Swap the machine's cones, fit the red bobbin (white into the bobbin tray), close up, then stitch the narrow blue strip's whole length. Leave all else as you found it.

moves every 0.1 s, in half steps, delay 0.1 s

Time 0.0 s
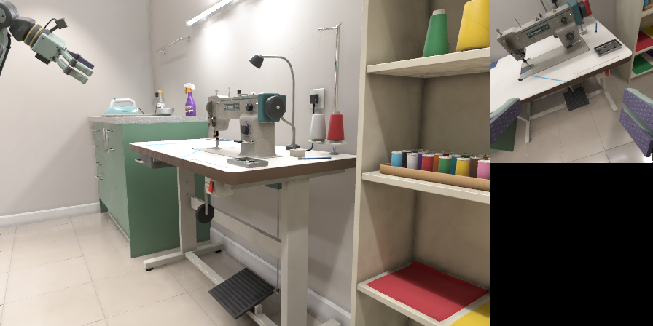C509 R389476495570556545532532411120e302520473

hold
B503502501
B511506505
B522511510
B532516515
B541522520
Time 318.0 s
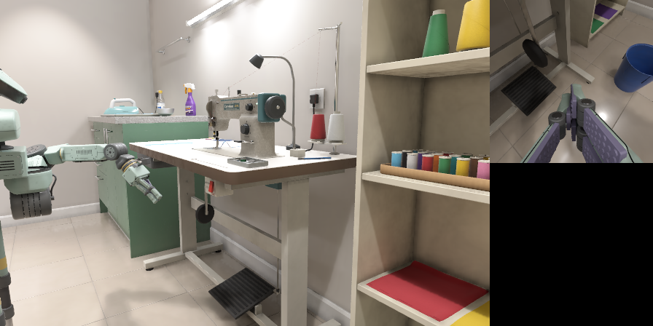C509 R415585556568571480471500404000e284551583

R500464500e500462500
R500458500e500460500
R500460500e500460500
R500460500e500460500
R500462500e500460500
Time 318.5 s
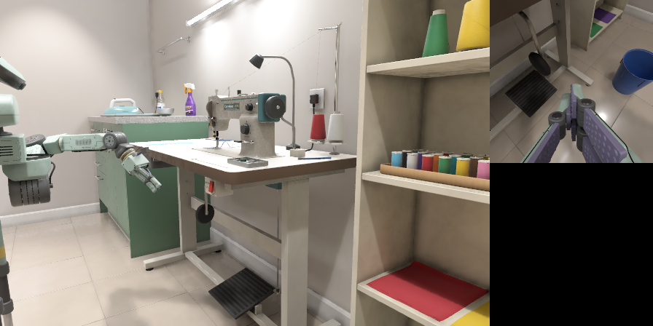C509 R415574556568571480471500404000e284540583

R500462500e500462500
R500460500e500462500
R500460500e500462500
R500464500e501462502
R500462500e501460502
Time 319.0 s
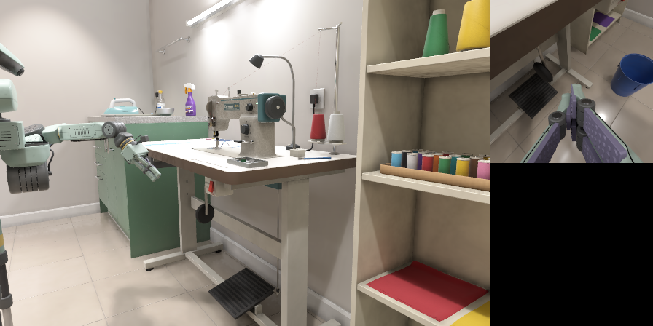C509 R415564556568571480471500404000e284529583

R500456500e500454500
R498454501e500454500
R498454501e500454500
R500454500e502456499
R500458500e503458501
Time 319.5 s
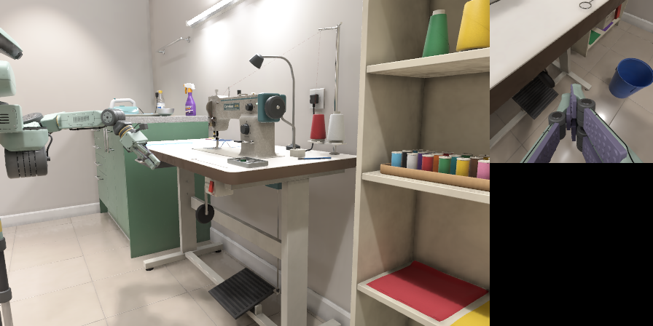C509 R415552556568571480471500404000e284517583

R500460500e503458501
R500458500e502456499
R500458500e502456499
R500456500e500456500
R500456500e501456502
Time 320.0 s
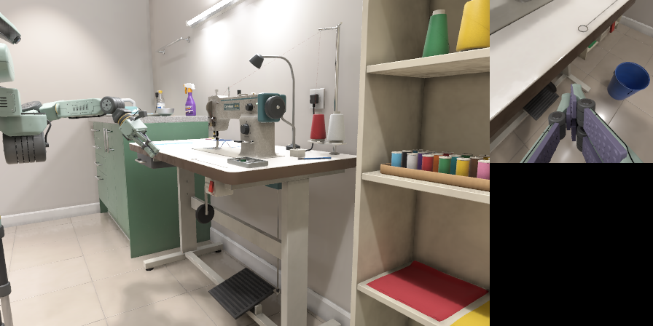C509 R415540556568571480471500404000e284506583

R500454500e502454499
R500456500e502456499
R500456500e502456499
R500460500e501458502
R500458500e501456502
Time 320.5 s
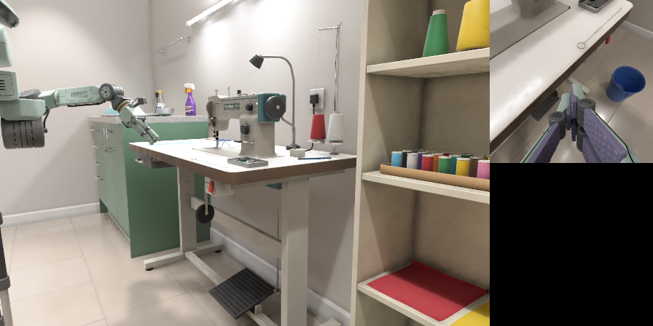C509 R415528556568571480471500404000e284494583

R499460498e500456500
R500464500e500458500
R500470500e501464502
R500476500e500474500
R500484500e502482499
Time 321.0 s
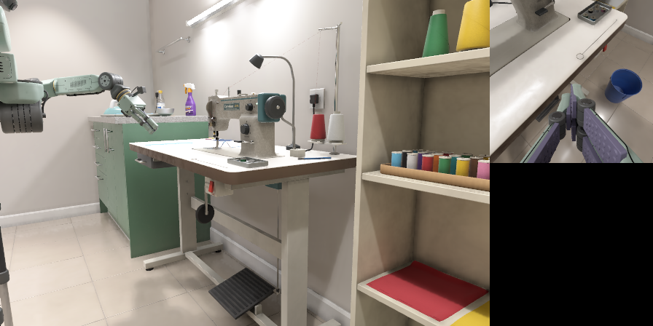C509 R415518556568571480471500404000e284482584

R500488500
hold
R500498500
hold
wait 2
B503503500
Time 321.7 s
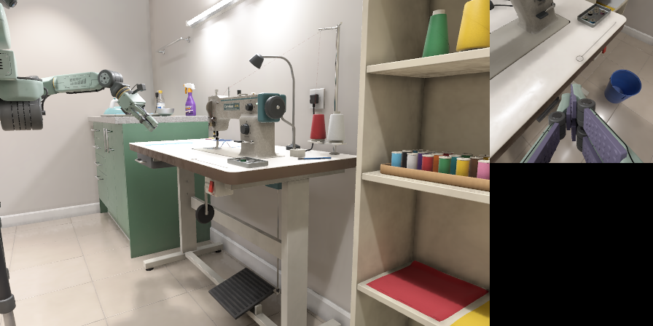C509 R415516556568571480471500404000e284480584

B506508500
B510512500
B514517500
B518521500
B522526500
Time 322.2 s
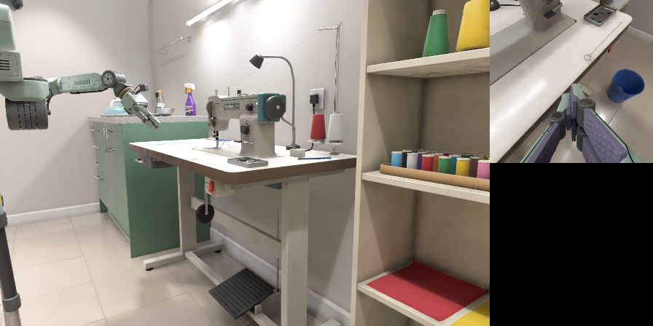C509 R416516564568571480471500404000e285480590

B525529500
B528533500
B530536500
B532538500
B533539500
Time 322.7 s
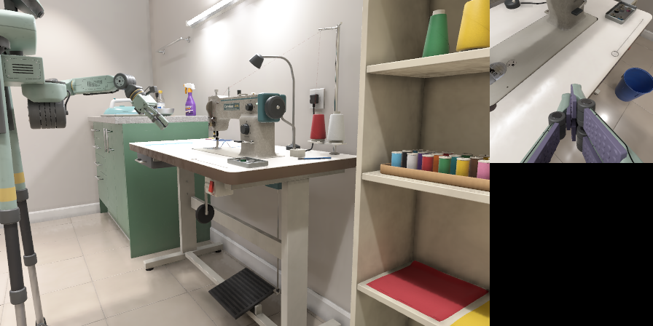C509 R418516587568571480471500404000e287480611

B535542500
B536543500
B536543500
B536542500
B536542500
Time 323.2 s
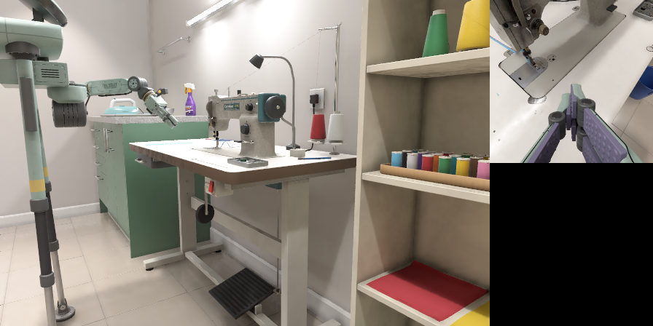C509 R422516617568571480471500404000e291480641

B536542500
B534540500
B532537500
B529535499
B527532499
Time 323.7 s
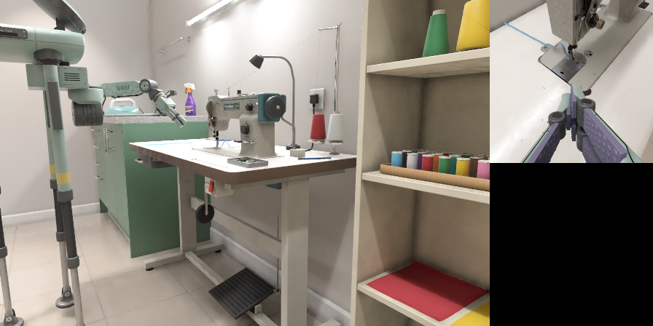C509 R425516645568571480471500404000e294480670

B523528500
B520524501
B517520500
B513515500
B509511500
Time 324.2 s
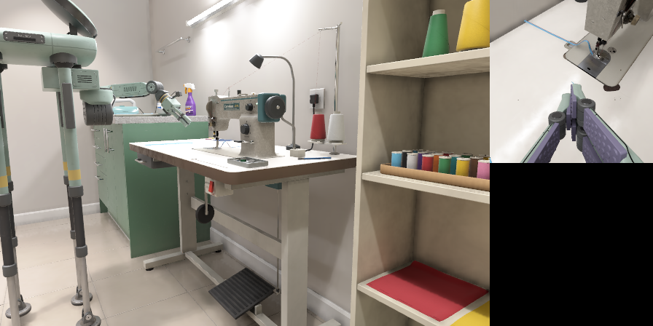C509 R427516663568571480471500404000e297480689

B505506500
hold
hold
hold
hold
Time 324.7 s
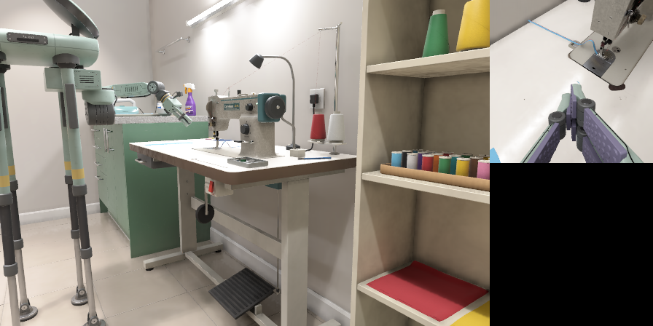C509 R428516665568571480471500404000e297480693

R541504499497512503540
R582506496496524506540
R601512494495528509540
R599508495494528507540
R597506496496528506500
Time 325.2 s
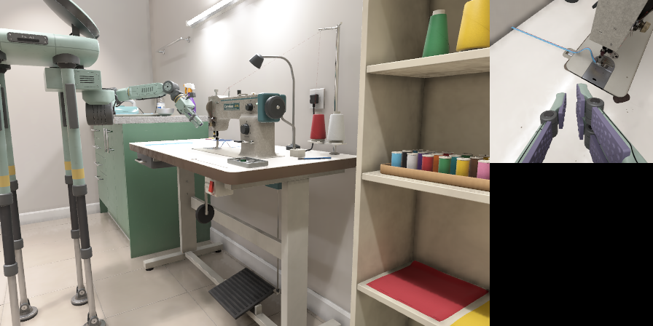C509 R444518665560573467456495410018e316483701

R597510496496528506500
R595508497496528506500
R589508498496526506500
R556504497497516503500
hold
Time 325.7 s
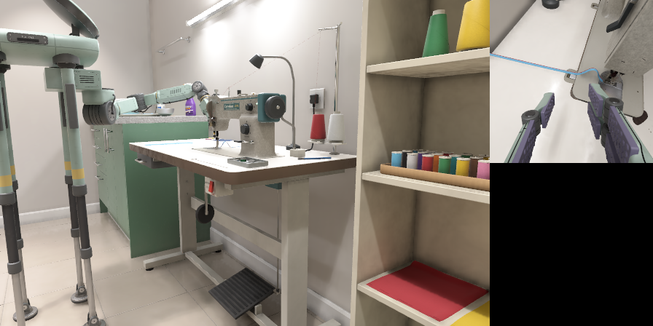C509 R469520664544574449435488425045e351490705

R498498501
hold
R504502498501494502479
R516510493502476514500
R529520487503456527500
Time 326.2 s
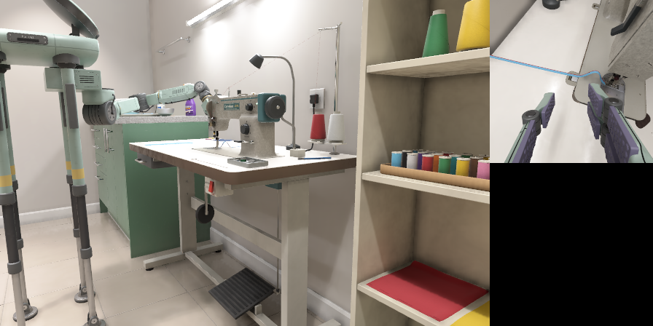C509 R470521663544575451437487423042e354490704

R536524482504446533500
R536522482502444534500
R536522482503444531500e563456465
R536524482503444531500e572490470
R536524482502444534500e579504467
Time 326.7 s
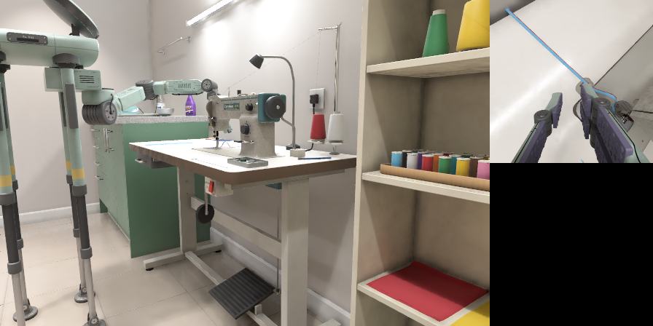C509 R480527658537589475488477403024e367474696

R535522480502444534500e584502458
R534524478504442533500e586492446
R535526480504442533500
R535526480504444533500
R531528482503448531500
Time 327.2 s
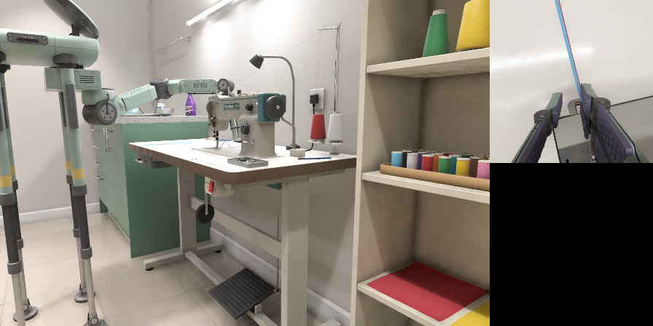C509 R490534653516598491545485412024e390473684

R520536487503464521500
R510542493501484508500
R503534501
R500524500500500500476
hold
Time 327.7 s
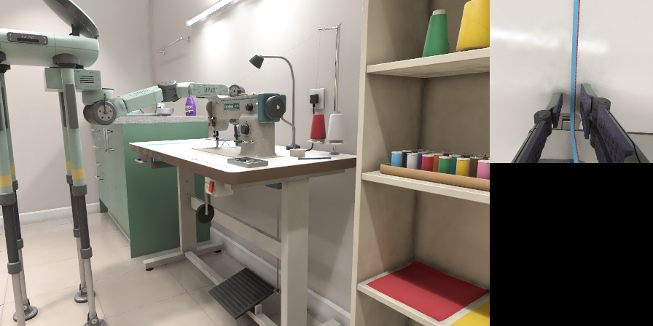C509 R493543651504600495564493424024e403477674

hold
hold
hold
hold
hold
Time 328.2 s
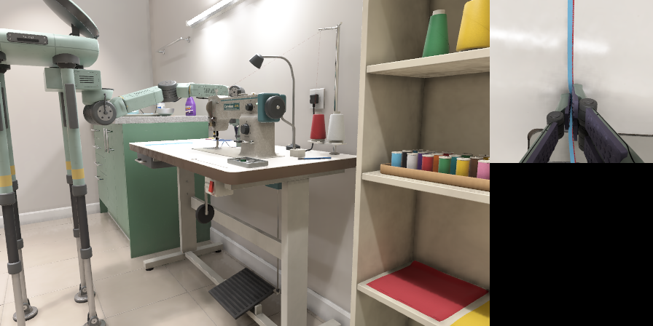C509 R493543651504600495564493424001e403478674

hold
hold
hold
R500502500
R500504500
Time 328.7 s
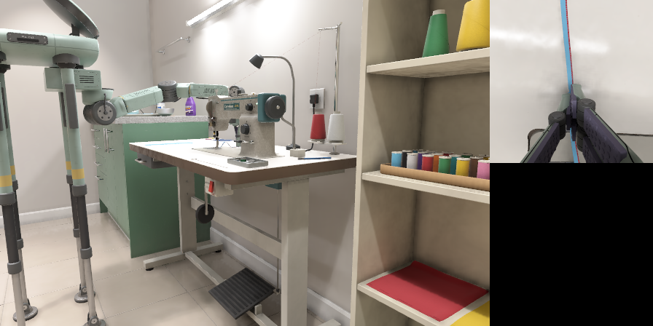C509 R493543651504600495564493424000e403478674

R500506500
hold
hold
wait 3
R483466512490504491500
R464426523477508484500
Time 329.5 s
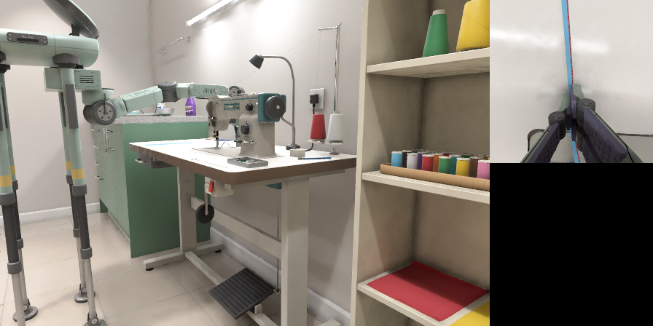C509 R493544651504600495564493424000e403478674

R454402529473510479500
R454404525474512481500
R457406526474512481500
R459408525475510483500
R474442516484506489500
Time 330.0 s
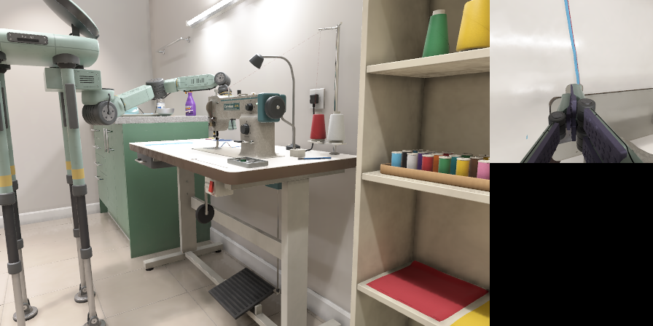C509 R482521657520594472554466423000e382473689

R491480504
R500500500498502501500
hold
R500500500
hold
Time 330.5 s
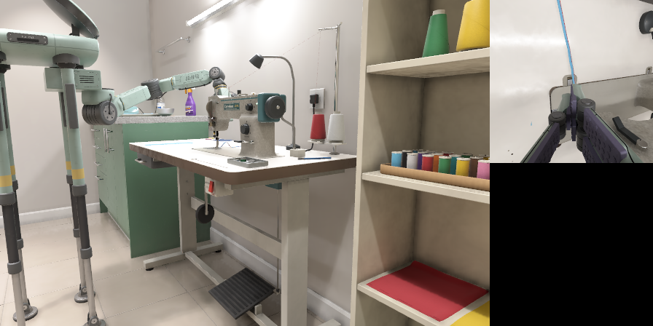C509 R479513659523591465549458424000e376473692

hold
R499500498
R501500497
hold
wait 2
R488512499504526480540
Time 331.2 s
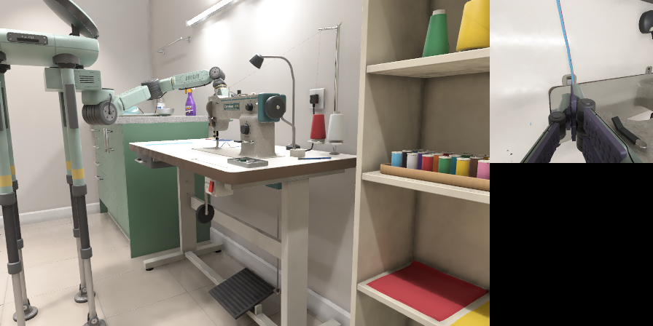C509 R479513659523591465550458424000e377473692

R479522496509552461540
R475524498512564453540
R476524495512564453540
R476524495510562454540
R477524497511564456533
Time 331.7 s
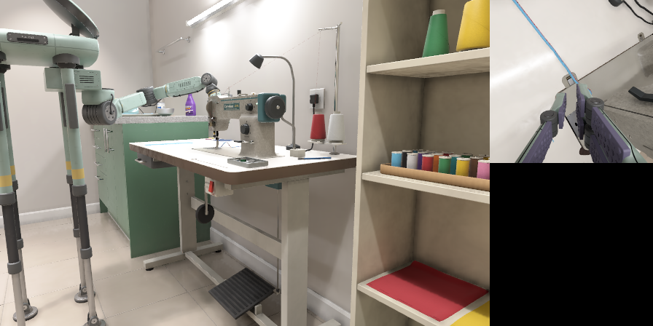C509 R474518658535585459499457410018e366484700

R476524495511564456500
R478522495512560458500
R486514498507536473500
R496504500502514490500
R500500500
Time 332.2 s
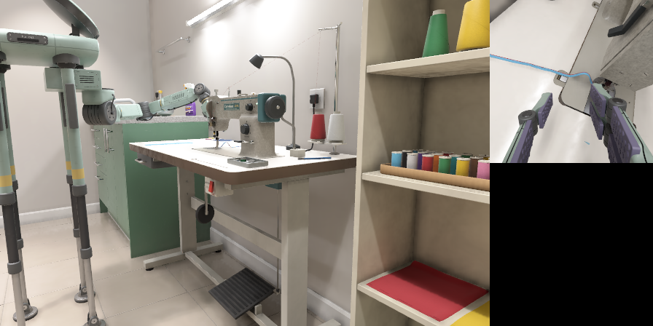C509 R469524657541575447441477422050e358503704

R500500500
R501502497499502498494
R504512485493516485500
R510524474490532472500
R514530467489538466500
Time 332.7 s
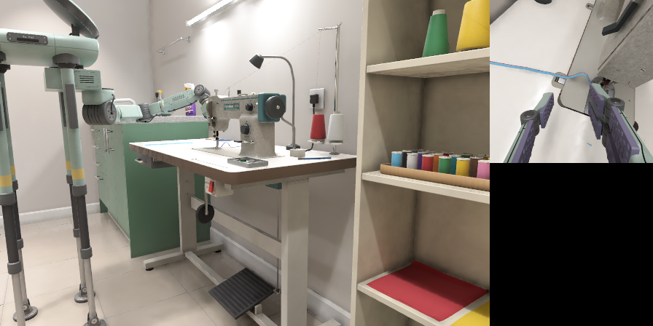C509 R469525656541571443435479427044e358507704

R514530463488540464500
R512530464490538467500
R514530463490532472500
R515528460494522481500
R515522465499508492500
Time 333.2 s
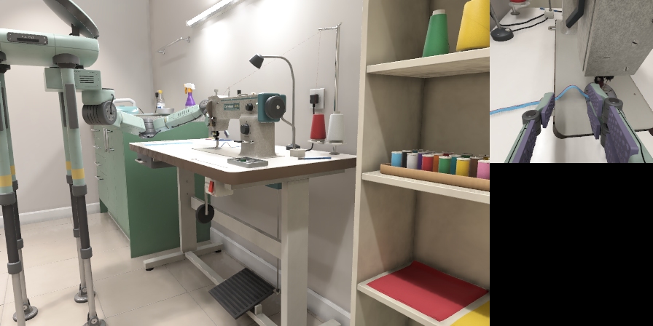C509 R473533646537552423410497456044e364528700

R508512479
R503504492500500500500
hold
hold
hold
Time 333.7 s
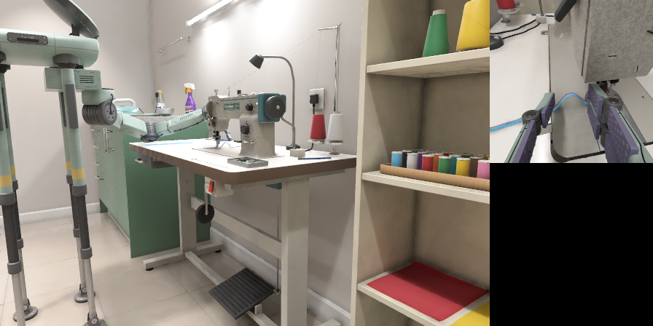C509 R475536641535550421409500459045e367531698

hold
R499500503
hold
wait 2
R503504492
R506508484
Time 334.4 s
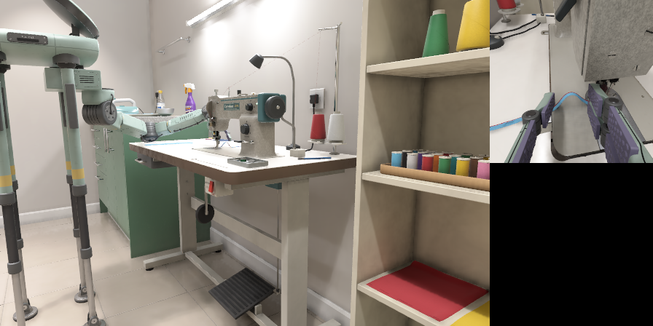C509 R475536641535550421409500459045e367531698

R509512481
R508512483
hold
R503502497
hold
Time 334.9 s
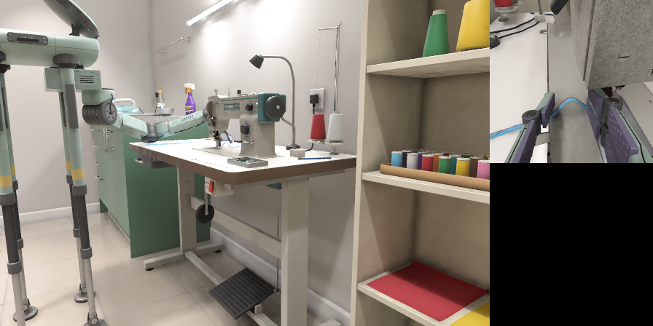C509 R476539637535550421409500459045e368532697

R500500500500500500460
R498500501500500500460
R500500500500500500460
R500500500500500500463
hold
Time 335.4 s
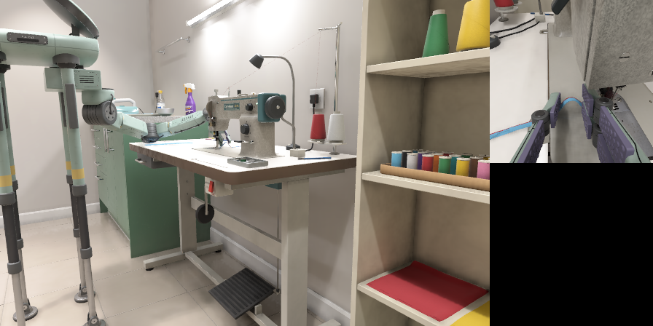C509 R476539637535550421409500459024e368532697

hold
hold
hold
hold
hold
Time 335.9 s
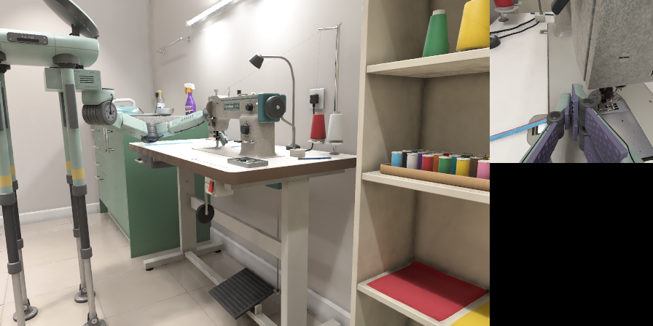C509 R476539637535550421409500459001e368532697

hold
hold
hold
hold
hold
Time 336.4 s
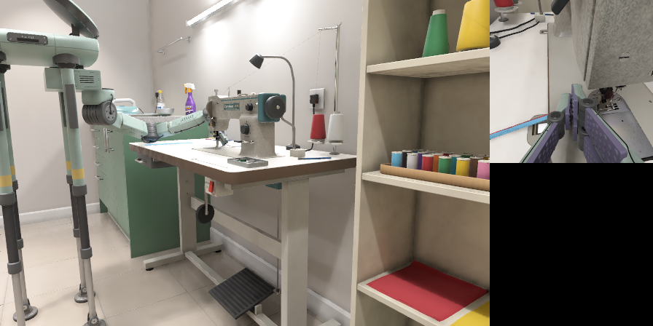C509 R476539637535550421409500459000e368532697

hold
hold
hold
hold
hold
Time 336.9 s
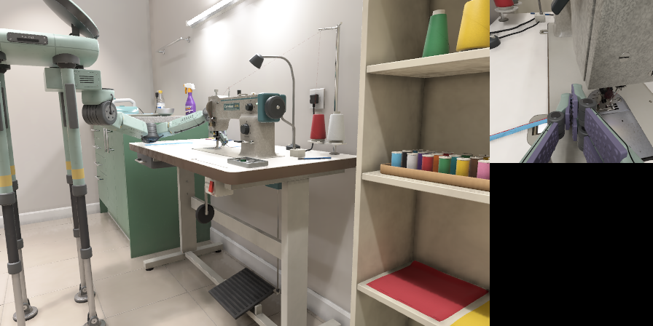C509 R476539637535550421409500459000e368532697

hold
R498494510
R494488520
R492484526503500501500
R492482526
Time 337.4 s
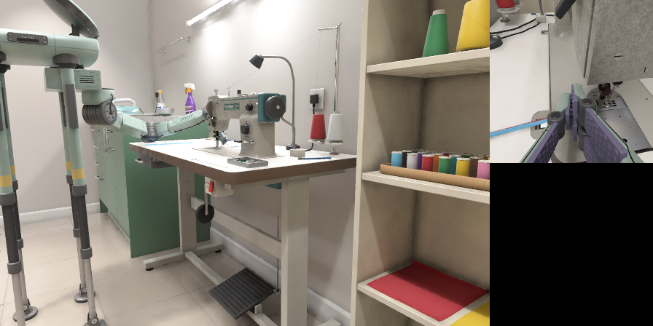C509 R475537640535550421409500459000e368531697

R487474530506498504500
R479466536511496506500
R471456539514494507500
R471456537517494508500
R469454538517494508500
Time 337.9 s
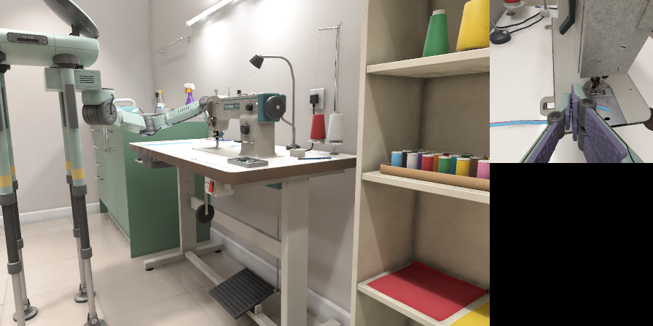C509 R470528649536559427410500456000e364523701

R470458535515494509500
R481474522509496505500
R496492506
hold
R500500500
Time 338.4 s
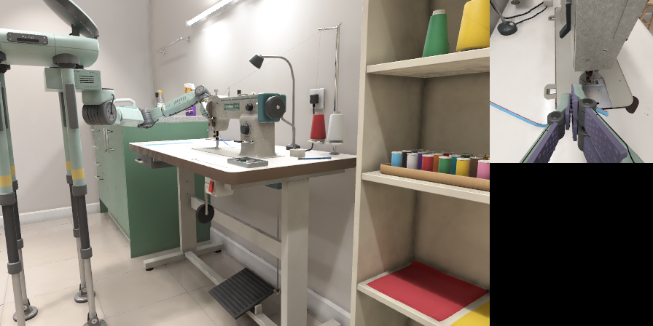C509 R465521655535567434412500453000e360513704

hold
hold
hold
hold
hold
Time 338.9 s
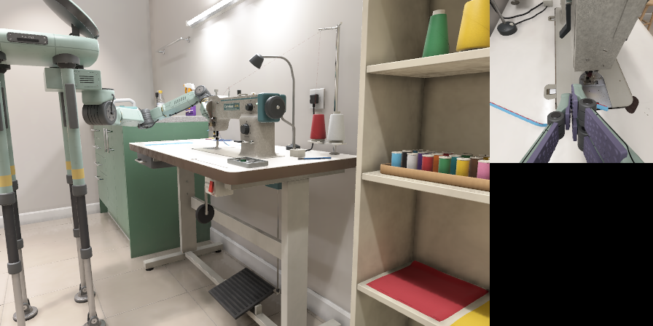C509 R465521655535567434412500453000e360513704

hold
hold
hold
hold
hold
